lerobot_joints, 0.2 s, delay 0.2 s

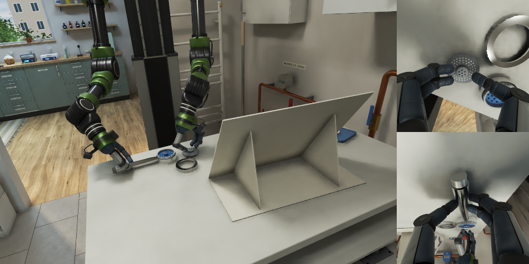R joints 11 6 78 42 -56 156, 541 -186 23, -6 47 -88, -99 -14 -1, 16, tips 0 -17 145, 12 17 146, -12 14 145. L joints -17 6 83 27 -61 132, 514 45 20, -2 3 -100, 54 -84 -4, 28, tips 0 23 129, 12 -22 130, -12 -22 130. Torso joints 781. Base. Camera 1327 -82 480, -89 18 -43, 23 97 -8
{"right_j1.pos": 11.1, "right_j2.pos": 5.6, "right_j3.pos": 78.3, "right_j4.pos": 42.0, "right_j5.pos": -56.0, "right_j6.pos": 155.5, "right_grip.pos": 13, "right_thumb_x.pos": 0.0, "right_thumb_y.pos": -17.4, "right_thumb_z.pos": 145.1, "right_index_x.pos": 11.5, "right_index_y.pos": 17.2, "right_index_z.pos": 146.2, "right_middle_x.pos": -11.5, "right_middle_y.pos": 14.1, "right_middle_z.pos": 145.0, "left_j1.pos": -17.1, "left_j2.pos": 5.9, "left_j3.pos": 82.5, "left_j4.pos": 27.0, "left_j5.pos": -60.6, "left_j6.pos": 132.1, "left_grip.pos": 23, "left_thumb_x.pos": 0.0, "left_thumb_y.pos": 23.2, "left_thumb_z.pos": 128.9, "left_index_x.pos": 11.5, "left_index_y.pos": -22.4, "left_index_z.pos": 130.5, "left_middle_x.pos": -11.5, "left_middle_y.pos": -22.2, "left_middle_z.pos": 130.3, "t1.pos": 781.3, "forward.pos": 0.0, "left.pos": 0.0, "turn_left.pos": 0.0}

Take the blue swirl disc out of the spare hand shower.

{"right_j1.pos": 11.1, "right_j2.pos": 5.7, "right_j3.pos": 78.2, "right_j4.pos": 42.0, "right_j5.pos": -56.0, "right_j6.pos": 155.5, "right_grip.pos": 1, "right_thumb_x.pos": 0.0, "right_thumb_y.pos": -5.4, "right_thumb_z.pos": 141.0, "right_index_x.pos": 11.5, "right_index_y.pos": 4.3, "right_index_z.pos": 141.2, "right_middle_x.pos": -11.5, "right_middle_y.pos": 7.1, "right_middle_z.pos": 143.3, "left_j1.pos": -19.6, "left_j2.pos": 6.8, "left_j3.pos": 90.8, "left_j4.pos": 24.1, "left_j5.pos": -68.1, "left_j6.pos": 138.8, "left_grip.pos": 15, "left_thumb_x.pos": 0.0, "left_thumb_y.pos": 19.7, "left_thumb_z.pos": 128.9, "left_index_x.pos": 11.5, "left_index_y.pos": -17.9, "left_index_z.pos": 130.5, "left_middle_x.pos": -11.5, "left_middle_y.pos": -17.7, "left_middle_z.pos": 130.3, "t1.pos": 781.2, "forward.pos": 0.0, "left.pos": 0.1, "turn_left.pos": 0.0}
